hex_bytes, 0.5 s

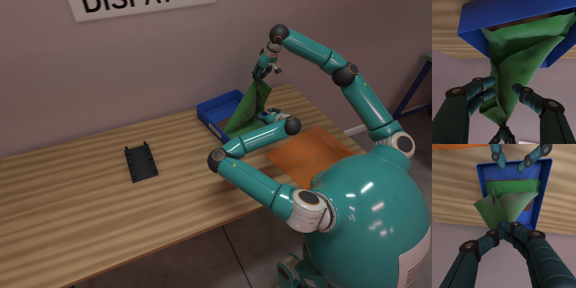R 201 648 1027, -16 96 25, -83 1 -56, 0, tips 0 -5 146, 12 0 145, -12 6 148. L 233 773 933, -24 46 86, -96 0 -27, 28, tips 0 23 145, 12 -22 146, -12 -22 146. Base. Camera 977, 1 72 69, 100 -1 0

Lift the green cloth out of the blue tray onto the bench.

800800800800800800FFF8008008008008008008008008007966BF9D16297CF716C25800800800800800800800800800800800800
